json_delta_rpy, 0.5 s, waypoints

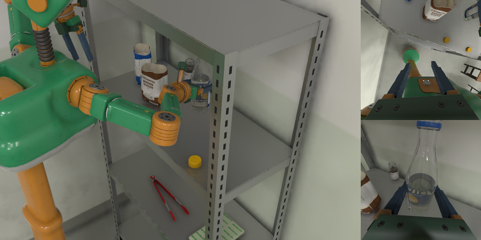R 492 -209 1177, 92 21 -32, 22 -97 1, 64. L 218 81 1283, 13 -21 -97, 23 -95 23, 56. Camera -415 -979 1908, 58 56 -60, 69 -72 -1

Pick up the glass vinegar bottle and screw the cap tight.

{"right": {"position": {"x": -94.3, "y": 134.9, "z": -7.5}, "rotation": {"roll": 0.3, "pitch": -0.3, "yaw": 33.7}, "grip": 0.67}, "left": {"position": {"x": -0.1, "y": 0.1, "z": 0.0}}}
